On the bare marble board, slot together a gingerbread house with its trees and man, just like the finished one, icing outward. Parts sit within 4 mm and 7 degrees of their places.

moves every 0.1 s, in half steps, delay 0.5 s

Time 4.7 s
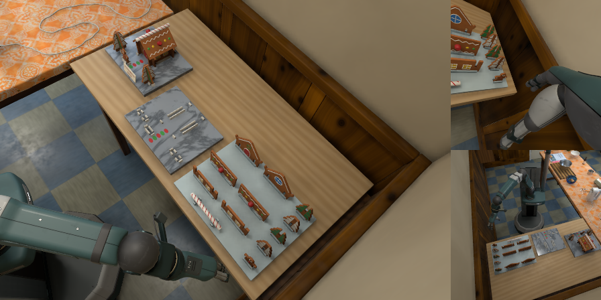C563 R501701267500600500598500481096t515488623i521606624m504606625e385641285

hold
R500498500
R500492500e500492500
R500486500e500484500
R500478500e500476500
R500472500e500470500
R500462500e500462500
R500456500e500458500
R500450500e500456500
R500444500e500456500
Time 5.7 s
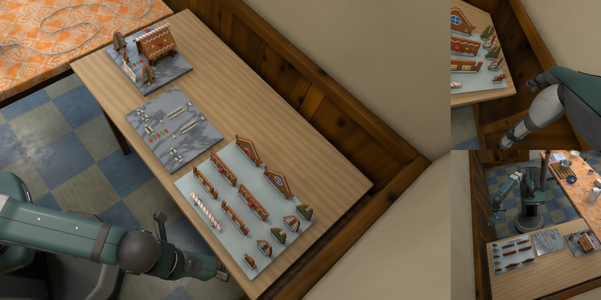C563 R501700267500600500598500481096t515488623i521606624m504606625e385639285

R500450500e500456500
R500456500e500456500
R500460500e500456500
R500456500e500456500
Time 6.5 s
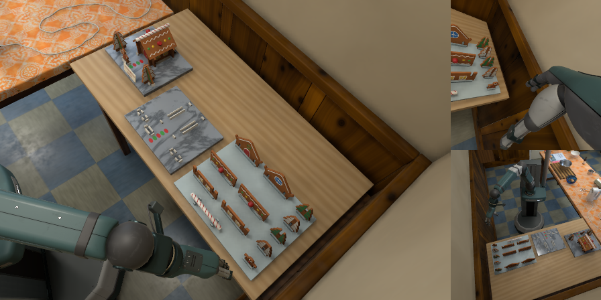C563 R501682267500600500598500481096t515488623i521606624m504606625e385623285

R500456500e500456500
R500458500e500456500
R500456500e500456500
R500456500e500456500
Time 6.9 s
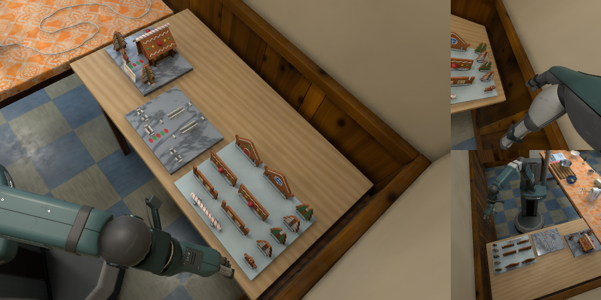C563 R501672267500600500598500481096t515488623i521606624m504606625e385613285

R500458500e500456500
R500456500e500456500
R500458500e500456500
R500456500e500456500
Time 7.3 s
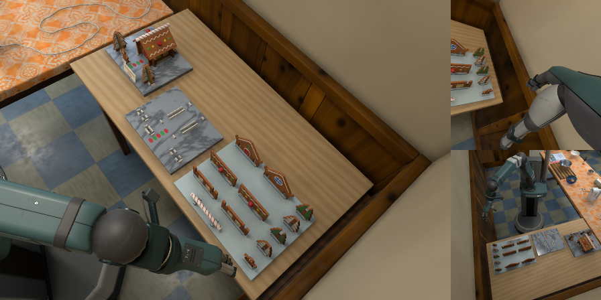C563 R501663267500600500598500481096t515488623i521606624m504606625e385604285

R500458500e500456500
R500456500e500456500
R500456500e500456500
R500454500e500456500
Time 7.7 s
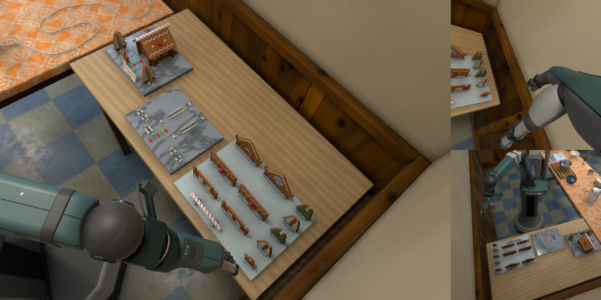C563 R501654267500600500598500481096t515488623i521606624m504606625e385595285

R500454500e500456500
R500456500e500456500
R500456500e500456500
R500458500e500456500
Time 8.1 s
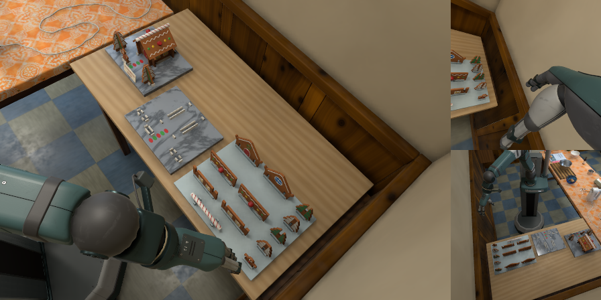C563 R501645267500600500598500481096t515488623i521606624m504606625e385586285

R500456500e500456500
R500458500e500456500
R500456500e500456500
R500456500e500456500
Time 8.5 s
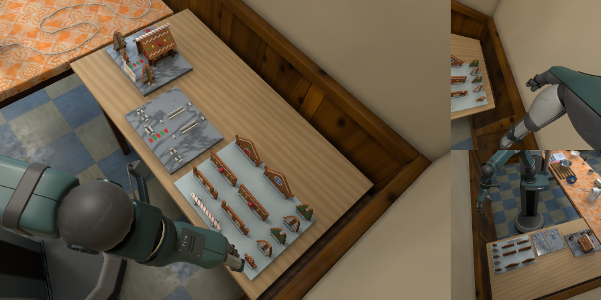C563 R501636267500600500598500481096t515488623i521606624m504606625e385576285

R500458500e500456500
R500462500e500456500
R500470500e500458500
R500478500e500470500
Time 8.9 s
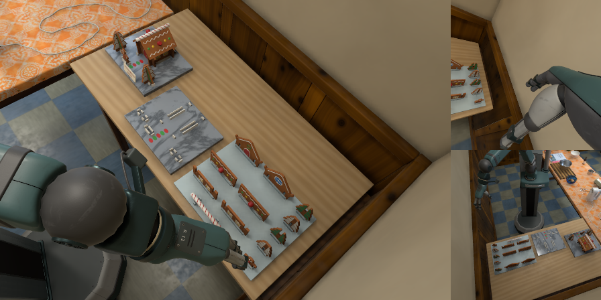C563 R501626267500600500598500481096t515488623i521606624m504606625e385567285

R500486500e500484500
hold
hold
hold
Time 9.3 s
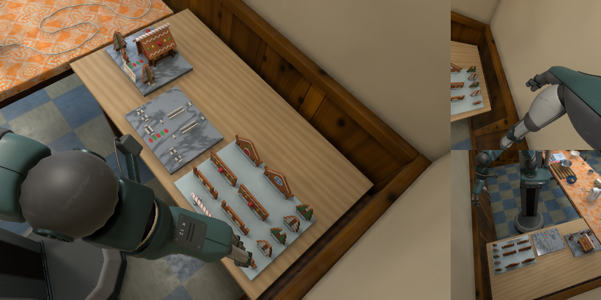C563 R501617267500600500598500481096t515488623i521606624m504606625e385558285

Rm500499500
Ri498500500m500488501
Ri496500500m500457488
Ri495500500m501442464
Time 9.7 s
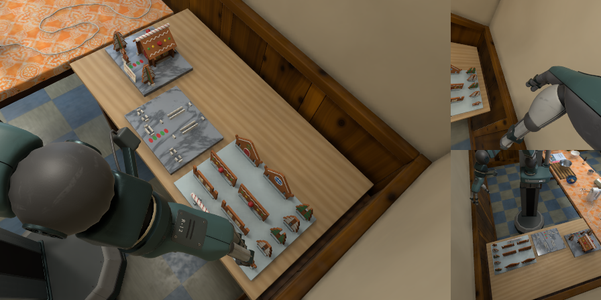C563 R501614267500600500598500481096t515488623i521606624m504606625e385554285

Rm502455454
Ri498500500m502479465
hold
Rm500498493
Rm500500495
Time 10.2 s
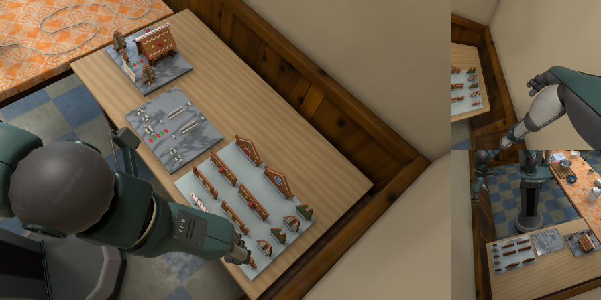C563 R501614267500600500598500481088t515488623i518605624m504577621e385554285

R497502503502502501500t500504501i499496501
R492508509504506500500
R482518521512514498500t500505501i500496501
R471532538521524496500t500507501i500493501
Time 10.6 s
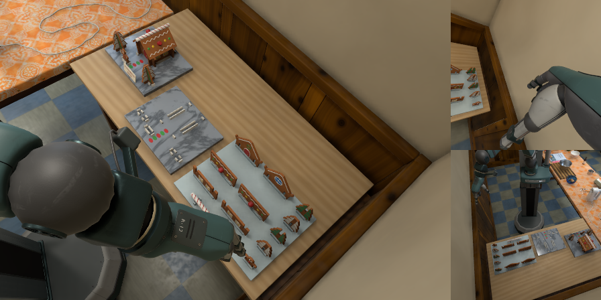C563 R501614267500600500598500481072t515488623i516605624m506544579e385554285

R458548554530534495500
R443562572539542495500t500505500i500495500
R437572582544548495500t500503500i500497500
R433576586547548496500t500503500i500497500
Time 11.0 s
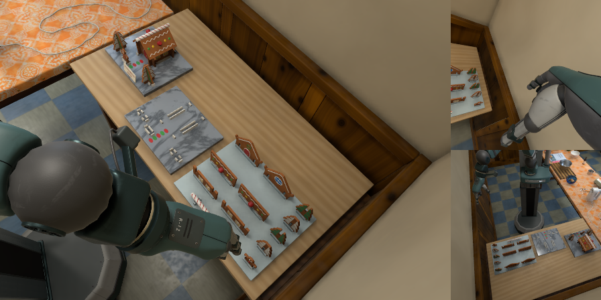C563 R500616268500600503598501478066t515491624i515602625m506544575e385553285

R432578588548548499500t500504500i500496500
R431580590548548499500i500496499
R432580593549546502500t500503499i500496497
R431580595549544503500t500503497i500495493
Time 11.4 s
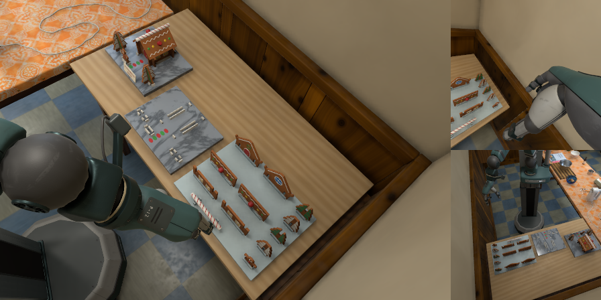C563 R491626281508596525589505454056t515498625i515594626m506544575e377550288

R431580595548542505500t500504494i500496492
R431580595547540507500t500505493i500497493
R432580597548538510500t500504494i500496493
R432578597547536511500t499506491i500496493
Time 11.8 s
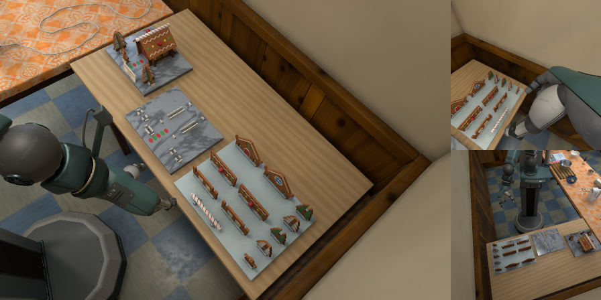C563 R477643300523583552568524431049t516502625i515589625m506544575e368547291

R432578599547534513500t500505491i501496492
R432578599546534515500t500505492i501496495
R432578599544532519500t501504495i501496498
R432576599543530523500t500504497i500495499
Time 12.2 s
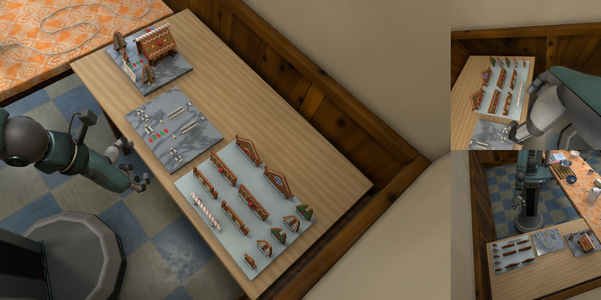C563 R463659320539563567545551427041t516508618i515584616m506544575e368547295

R436572594538528523500t500505499i500495500
R445562583533524520500t500505499i500495500
R456546566525518517500t501505500i501495500
R470530546517512512500i501495500
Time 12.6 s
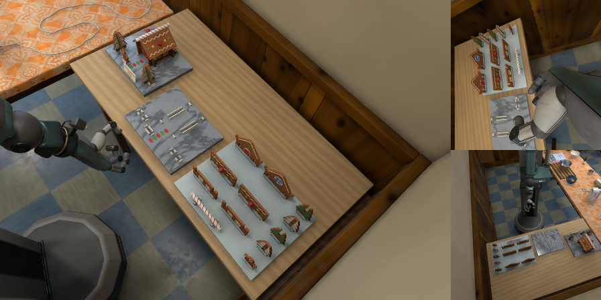C563 R450674339552543574521577440031t516515608i516578608m506544575e377551303

R482518527508506508500i501495500
R492508514503502503500t500501500i500495500
Rt500503500i500495500
Rt500504500i500495500
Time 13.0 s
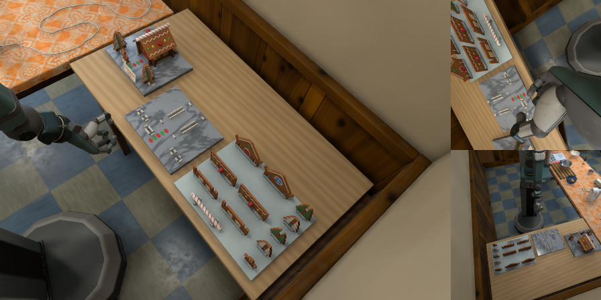C563 R438688357560533573499591460023t516520607i517572608m506544575e386558318

Rt501504500i501495500
Rt501504500i501495500 B501500499
Rt501504500i501495500 B507500495
R500500500t500504500i500495500 B518500489
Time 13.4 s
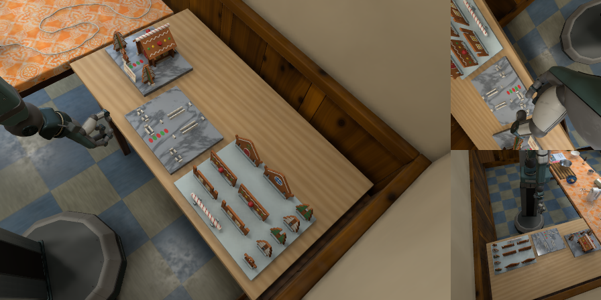C563 R435691361562531572493593465017t517523607i517566608m506544574e387562324

Rt500504500i500495500 B531500481
Rt500504500i500495500 B541499474
R504502500t500504500i501495500 B550499468
Rt500504499 B558498465
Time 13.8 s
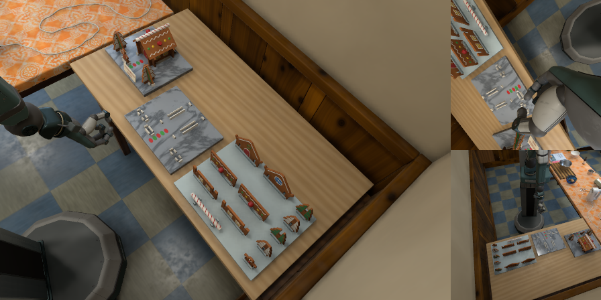C563 R435691361562531572493593465009t517528607i518560608m506544574e387562324

Rt500504499i500497499 B564498461
Rt500504500 B567497459
Rt500504500 B569497458
Rt500504500 B568497459
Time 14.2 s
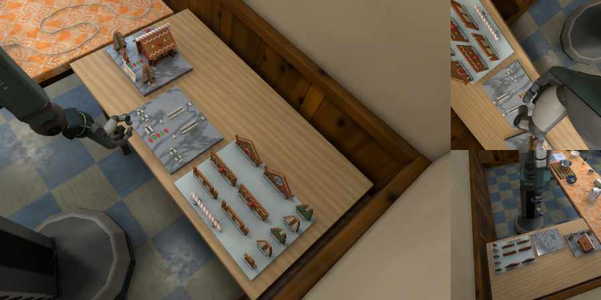C563 R452691360566531568491593466001t517533607i519554608m506544574e400562326

Rt500505500 B565498461
Rt500500499 B560498464
Rt501502499i501497499m500500498 B554498467
Rt501502498m500500497 B545498472
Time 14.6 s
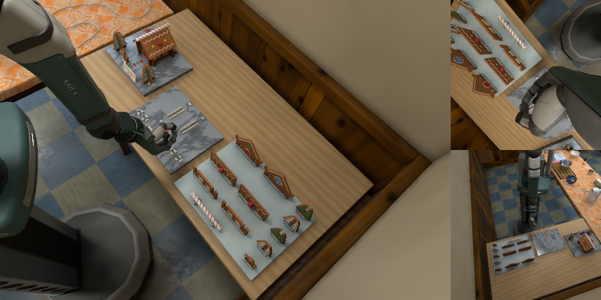C563 R485691355574532560487593467000t517537607i519551608m506544574e428562327

Rm500500497 B535499479
Rt500502499i500498499m500500497 B525499487
R496498500m500500497 B513500493
R497498501
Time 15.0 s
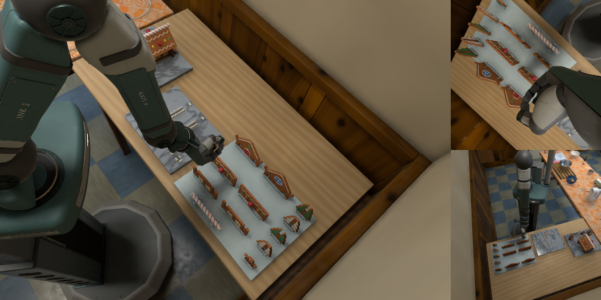C563 R518691346580532551483593468000t517539607i519552608m506544574e458562325

hold
Rm500500499
hold
hold
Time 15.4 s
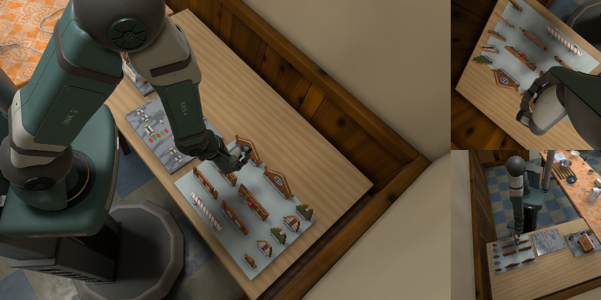C563 R534691341583532547482593469000t518539606i520551608m506544570e475562322

Ri500499499
Rt500501499
hold
hold
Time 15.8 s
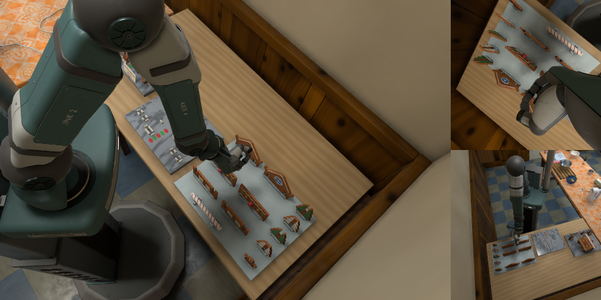C563 R533691341583531547482593470000t517539606i519551608m506544569e476562322

R497510507500498500500
R492524518500494500500
R485546535500490500500
R480566548500486500500
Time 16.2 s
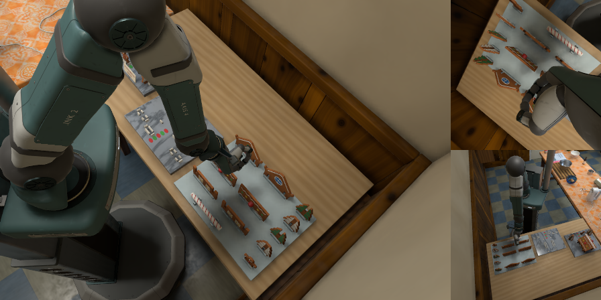C563 R533691341583531547482593470000t517539606i519551608m506544568e476562322

R476576557500484500500
R476574555500484500500
R482554542500488500500
R486534527500492500500
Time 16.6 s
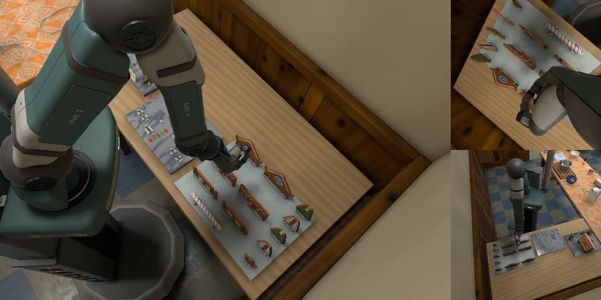C563 R532694343581531549483593469000t517539606i519551607m506544568e478563324

R492516514
hold
R499500502
hold
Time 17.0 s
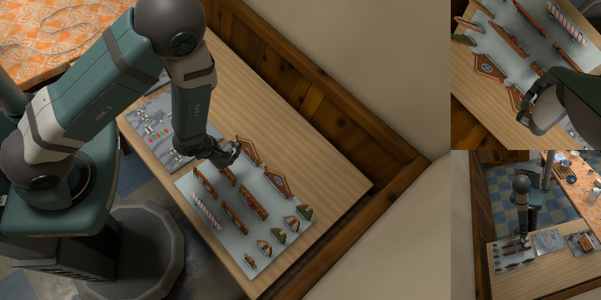C563 R528709354576531557486593467000t517539606i519551607m506544568e487576334

R498498499499500502500
R493492495498500506500
R485488489496500509500
R467496475489502521500
R447512460482506536500
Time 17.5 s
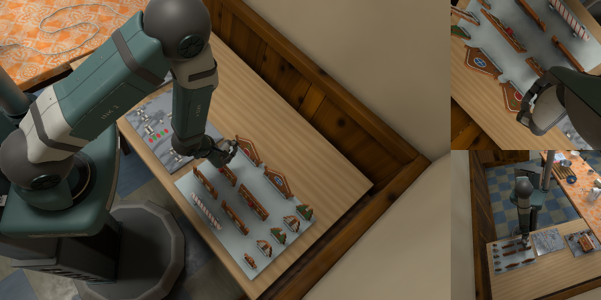C563 R526713357574531559487593467000t517539606i519551607m506544568e489581338

R429528448477508549500
R421538440475508554500
R426540444476508551500
R441538455480508542500
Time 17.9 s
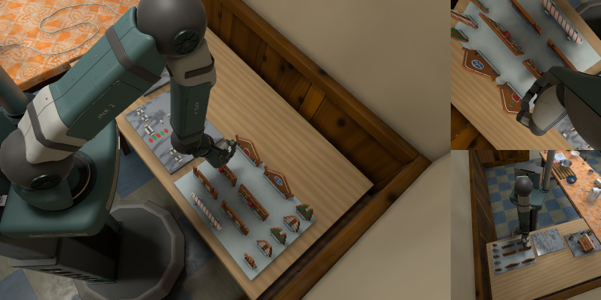C563 R524711355573537558482592465000t517539606i519551607m506544568e487578337

R464536472486506527500
R482532486494502515500
R495520496
R499506497499500502500
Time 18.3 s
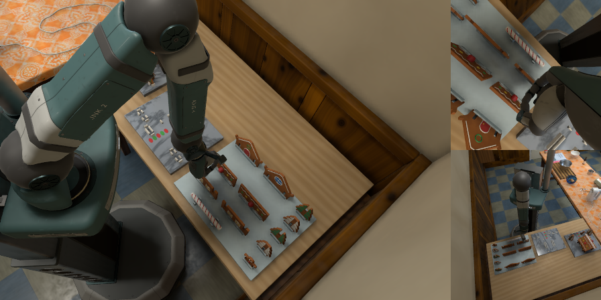C563 R509718344558568546451574453000t517539606i519551607m506544568e485574334

R500500500
Rt500502499i500498499
Rt501495509
Rt500495511
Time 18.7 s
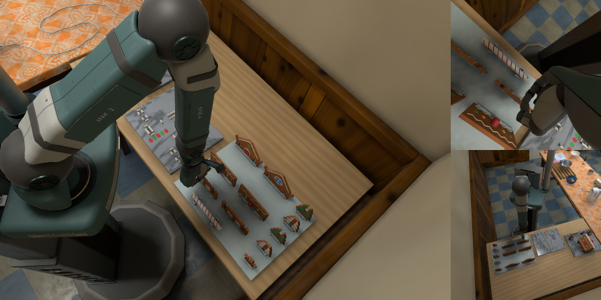C563 R501726339547580538438560449000t517539606i519551607m506544568e488578334

Rt500494511
Rt499492508
Rt499492506
hold
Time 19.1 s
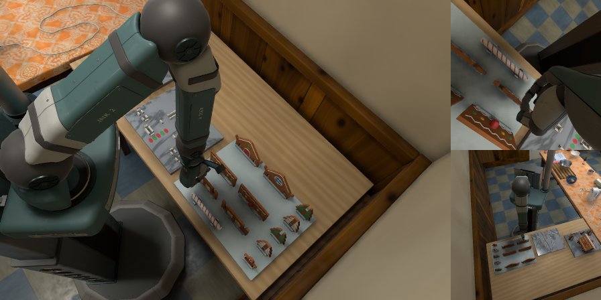C563 R501726339546580538438560449000t517539606i519551607m506544568e489579334

Rt499496503
Rt499497502
Rt499497502
hold
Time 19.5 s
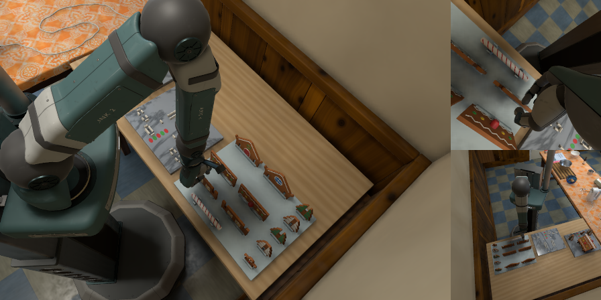C563 R501726339546580538438560449001t517530620i520549607m506544568e489579334

hold
R498510495t500498500
R497522492t500498500
R497536492t500498500
R500544496
R499540497t501499500
R500528500
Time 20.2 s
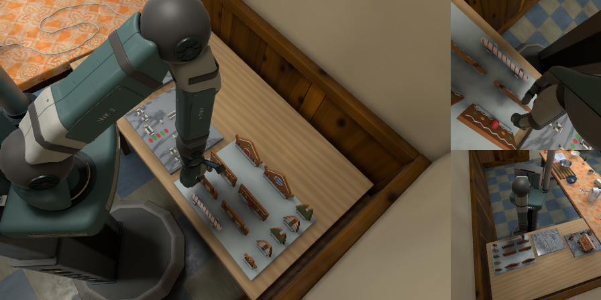C563 R501726339546580538438560449009t515523624i520549607m506544568e489579334

R500514500
hold
Rt501500500
R500500500
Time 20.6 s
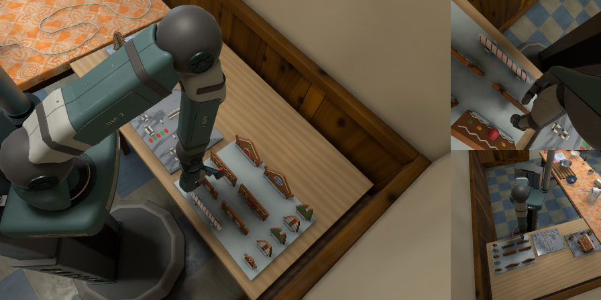C563 R501734337546580538438560449011t515521624i520549607m506544568e494585335

Rt500498500
Rt501505500
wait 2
Rt501505500
Rt501505500
Rt501505500
